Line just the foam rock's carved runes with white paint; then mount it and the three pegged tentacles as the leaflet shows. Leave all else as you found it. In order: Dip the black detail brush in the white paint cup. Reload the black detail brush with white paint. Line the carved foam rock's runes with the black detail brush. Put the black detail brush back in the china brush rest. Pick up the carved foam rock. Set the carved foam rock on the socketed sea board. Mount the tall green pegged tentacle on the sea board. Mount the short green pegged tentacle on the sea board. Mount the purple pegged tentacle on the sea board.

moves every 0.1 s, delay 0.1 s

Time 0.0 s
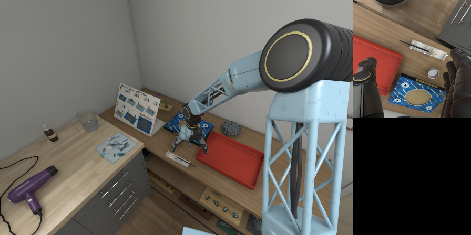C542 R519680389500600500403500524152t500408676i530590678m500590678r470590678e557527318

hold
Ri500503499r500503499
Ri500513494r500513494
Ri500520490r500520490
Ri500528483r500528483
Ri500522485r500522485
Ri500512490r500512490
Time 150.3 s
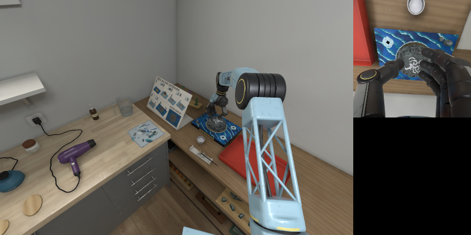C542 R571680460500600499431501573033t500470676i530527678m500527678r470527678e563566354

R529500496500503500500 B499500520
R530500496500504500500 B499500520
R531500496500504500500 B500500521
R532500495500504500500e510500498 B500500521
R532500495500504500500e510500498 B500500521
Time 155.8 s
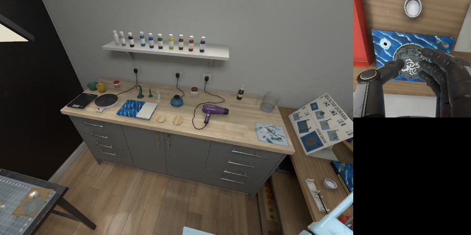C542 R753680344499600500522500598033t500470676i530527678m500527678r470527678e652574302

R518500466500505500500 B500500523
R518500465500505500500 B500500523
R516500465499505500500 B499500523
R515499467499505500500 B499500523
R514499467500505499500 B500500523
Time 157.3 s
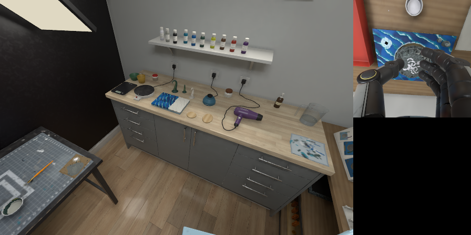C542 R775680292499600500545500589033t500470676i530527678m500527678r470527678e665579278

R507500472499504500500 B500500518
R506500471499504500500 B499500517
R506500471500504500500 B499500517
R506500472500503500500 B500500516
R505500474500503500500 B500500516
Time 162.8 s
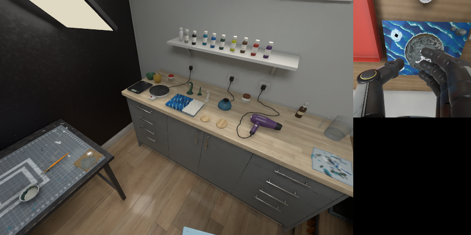C542 R779680244499600499559501581033t500470676i530527678m500527678r470527678e668578255

R495499515500497500500 B513500481
R494500516500496500500 B513500480
R493500516500496500500 B514500480
R492500517500496500500 B514500480
R493499518500496500500 B514500479
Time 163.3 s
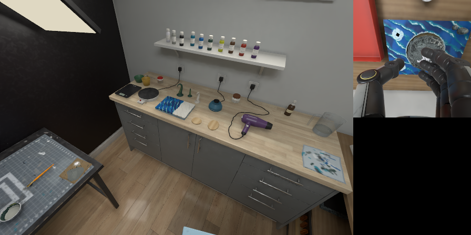C542 R776680251499600499553501585033t500470676i530527678m500527678r470527678e666575260

R492499517500496500500 B514500478
R492500517500496500500 B515500477
R491500518500496500500 B515500477
R491499519500496500500 B515500477
R490499518500496500500 B516500476
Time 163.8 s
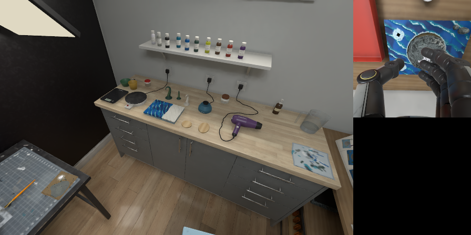C542 R773680260500600499548501588033t500470676i530527678m500527678r470527678e664571264

R490500519500495500500 B516500476
R490500520500495501500 B516500475
R489499520500495501500 B517500475
R488499519500495500500 B517500474
R487500522500495500500 B517500474
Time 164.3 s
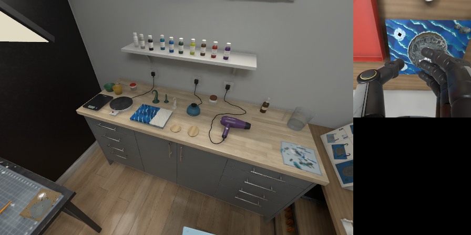C542 R767680270499600499540501592033t500471676i530527678m500527678r470527678e660566269

R487500520500496500500 B517499474
R487499520500495500500 B518499474
R486500521500495500500 B518499475
R485500522500495500500 B518500475
R485500521500495500500 B517499474
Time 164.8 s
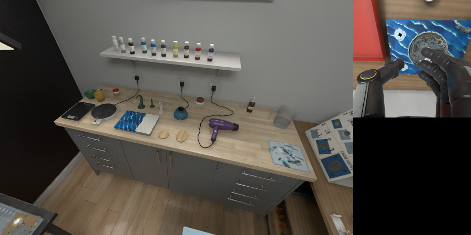C542 R761680280500600499532501595033t500471676i530527678m500527678r470527678e656561274

R485499520500495501500e491493511 B517499473
R485500518500495501500e491493510 B518499473
R483500521501494500500e490491510 B518499474
R483499521500494500500e489490509 B518499474
R482499520500495500500 B518499474
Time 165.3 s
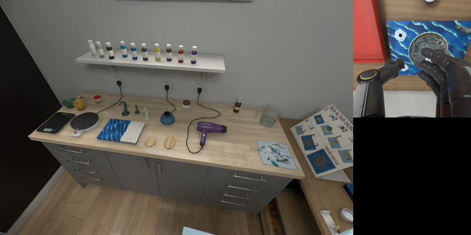C542 R753680292500600499522501598033t500471676i530527678m500527678r470527678e651557279

R482500520500495500500 B519499474
R482500520500494500500 B518499474
R482499519500494501500 B518499474
R481500518500495501500 B518499474
R481500517500495500500 B518499474
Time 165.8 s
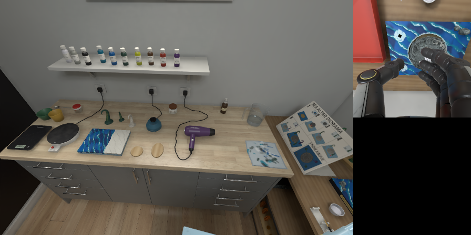C542 R745680301500600499513501599033t500471676i530527678m500527678r470527678e646552283

R481500519500495500500 B518500474
R480499517500495500500 B518500474
R481500517500495500500 B518499474
R481500515500495500500 B517499473
R480500514500495501500 B517499475
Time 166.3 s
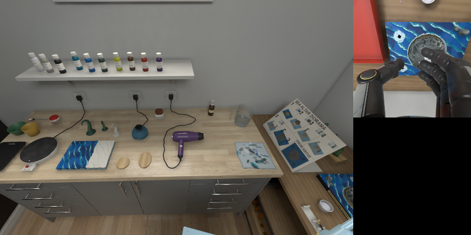C542 R734680311500600499503501600033t500471676i530527678m500527678r470527678e640547286

R479499516500494501500 B517500476
R479499517500494500500 B517500476
R479500516500495500500 B517499475
R480500512500496500500 B517499474
R481500512500495500500 B516499476
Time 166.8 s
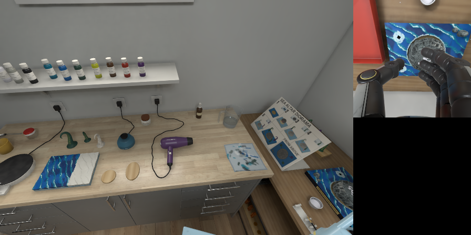C542 R725680319500600499494501600033t500471676i530527678m500527678r470527678e635543289

R479499514500495500500 B516500477
R478500513500495501500 B516500477
R480500513500495501500 B516499476
R481500511500495500500 B515499476
R481499510500496500500 B515499478
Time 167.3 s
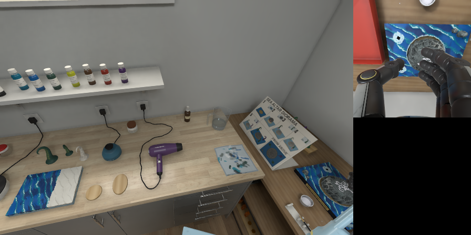C542 R714680325500600499486501599033t500471676i530527678m500527678r470527678e630539290

R479500512500495500500 B514500480
R480500512500495500500 B514500480
R480500511500495500500 B514500479
R482499507500496500500 B514500479
R483500507500496501500 B513500480
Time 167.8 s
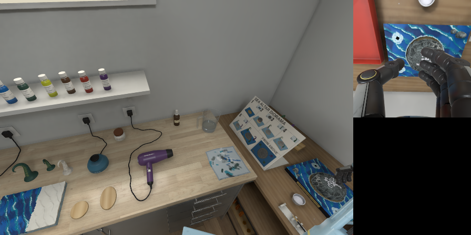C542 R703680332500600499476501597033t500471676i530527678m500527678r470527678e624536292

R482499508500496501500e490495505 B512500481
R482499508500496500500e489495505 B512500481
R482500508500497500500 B512500482
R484500507500497500500 B512500483
R484500507500497500500 B511500484
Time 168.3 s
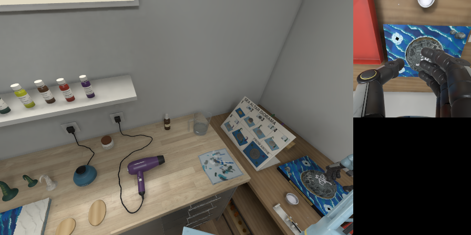C542 R695680336500600499470501595033t500471676i530527678m500527678r470527678e620533293

R484500506500496500500 B510500484
R485500506500496500500 B510500484
R486500505500497500500 B510500485
R486500506500497500500 B509500486
R486500506500497501500 B508500487
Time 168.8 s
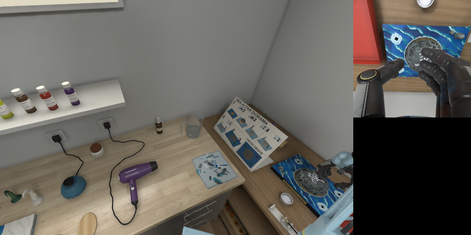C542 R687680339500600499464501593033t500471676i530527678m500527678r470527678e616531294

R487499504500497501500 B508500488
R489500504500498500500 B508500489
R489500504500498500500 B507500490
R489500504500498500500 B506500490
R490499503500498500500 B506500491
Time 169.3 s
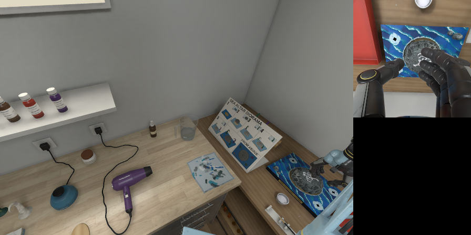C542 R680680342500600499460501592033t500471676i530527678m500527678r470527678e612529294

R491500503500498500500 B506500492
R492500504500498500500 B505500493
R493500503500498500500 B504500493
R493500502 B503500494
R494500503500499500500 B503500495
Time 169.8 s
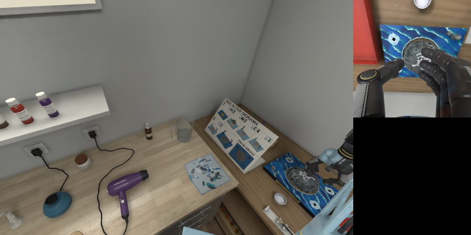C542 R676680344500600499457501590033t500471676i530527678m500527678r470527678e610528294

R494500503500499500500 B503500496
R495499503500499500500
R496500502500499500500 B501500498
R497499502500499500500
R498500501
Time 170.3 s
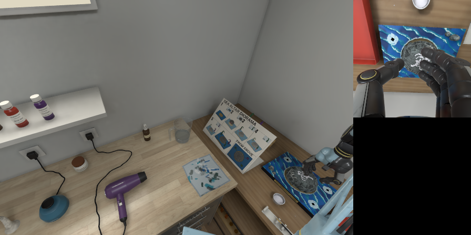C542 R673680345500600499455501589033t500471676i530527678m500527678r470527678e609528295

R498500501
R498500501
hold
hold
hold
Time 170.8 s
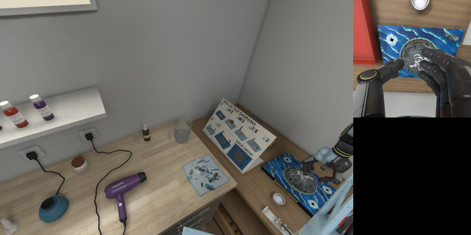C542 R672680346500600499454501589033t500471676i530527678m500527678r470527678e609528295

R498489506
R495479516501500499500
R489472533502499498500
R484474547
R482478558501499498500
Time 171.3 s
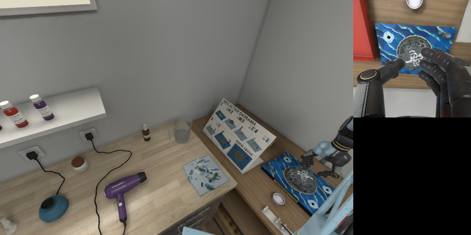C542 R670673353502600501454500589033t500471676i530527678m500527678r470527678e605526295

R480484562501499498500
R479489563501499498500
R479492563501499498500
R480494564502499497500
R480495564502499497500
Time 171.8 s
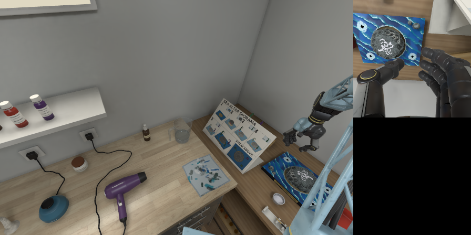C542 R661665381504600502453500588033t500471676i530527678m500527678r470527678e599529307

R479496563502499497500
R479499564
R479500564502499498500
R480501564502499497500
R480502564502499497500
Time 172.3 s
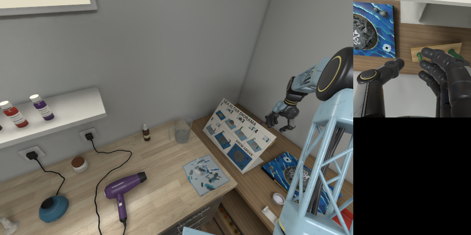C542 R650663417509600504451501587033t500471676i530527678m500527678r470527678e595540324

R479503563502499497500
R480505563503499498500
R480508563503499498500
R482517558502499497500
R484526550502499497500
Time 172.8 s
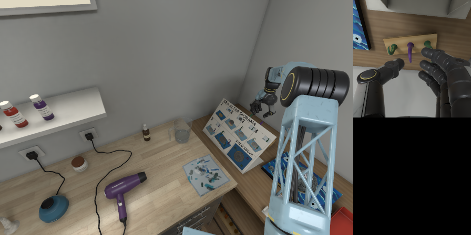C542 R639665450512599507450500587033t500471676i530527678m500527678r470527678e591559343

R490530532
R497528515
R500518504
hold
hold
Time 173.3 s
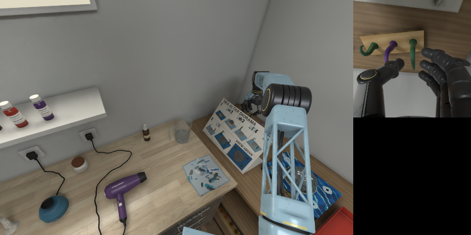C542 R635677465515599508450501586033t500471676i530528678m500527678r470527678e589576354

hold
hold
hold
R503506500
R505514502
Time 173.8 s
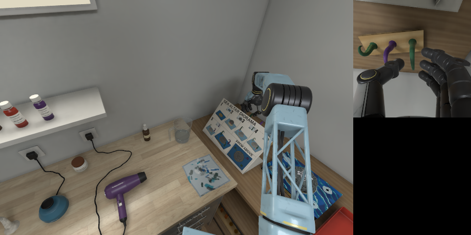C542 R635678465515599509449500586033t500471676i530528678m500527678r470527678e589576354

R505527502
R503537501
R501543500
R501543500
R500536501
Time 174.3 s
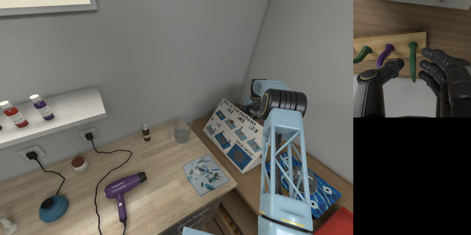C542 R637690466515599508449500586033t500471676i530528678m500527678r470527678e591584357

R500528500
R500518500
R500511499
R500504500
hold
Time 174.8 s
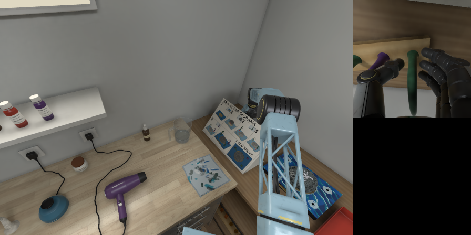C542 R637706466515599508449500586033t500471676i530528678m500527678r470527678e591591359

hold
Rt500511500m500489498
Rm500486496
Rm500486495
Rm500486495
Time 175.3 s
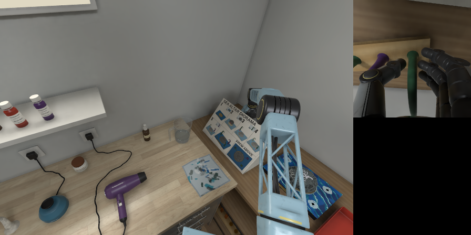C542 R637706466515599509449500586020t500477676i530528678m500520677r470527678e591591359

Rt500507499m500487494
Rt500510498
Rt500513497m500488495
Rt500516496
Rt500517494
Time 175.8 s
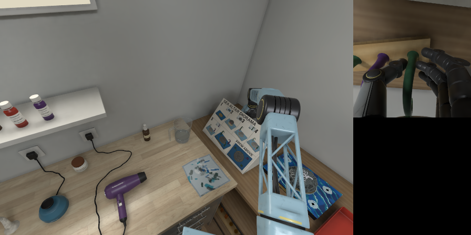C542 R637706466515599508449500586015t500479677i530528678m500518676r470527678e591591359

Rt500517493
hold
R500500500
R500499500
R500495500
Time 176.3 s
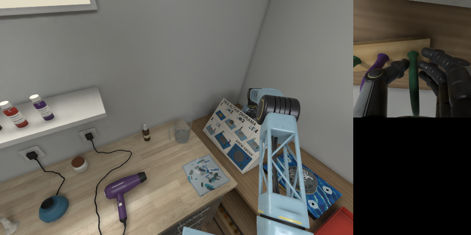C542 R637706466515599509449500586015t500483676i530528678m500521677r470527678e591591359

R500489500
R500474500
R500459499500501500500
R502448497500505500500
R504447492500510500500e491472491
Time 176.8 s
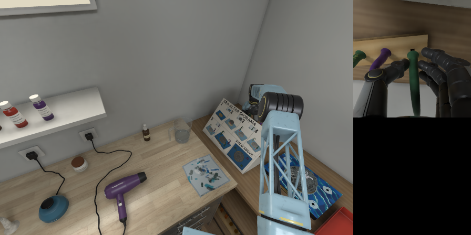C542 R637696466515598509450500586015t500483676i530528678m500521677r470527678e591585357

R509455483500519500500
R513465473500527500500
R520476464499532500500
R522483460499533500500
R523489458499533500500
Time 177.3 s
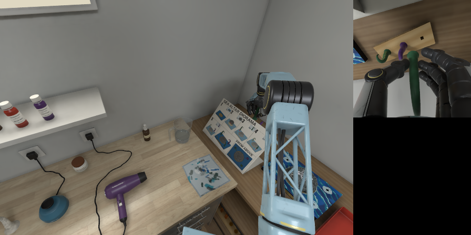C542 R642675455517598504484499599015t500484676i530528678m500521677r470527678e587570352

R523492457499533500500
R523495456499533500500
R523496457499533500500
R523498456499533500500
R524499456499533500500
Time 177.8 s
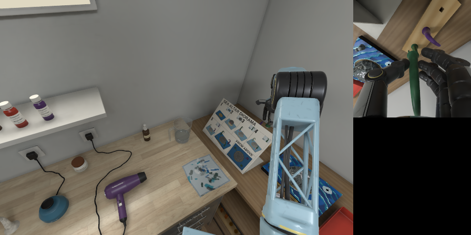C542 R654672433516599493542499591015t500484676i530528678m500522677r470527678e586560346

R524502456499533500500
R524503457499533500500
R524506457499533500500
R524508457499533500500
R523512457500533500500
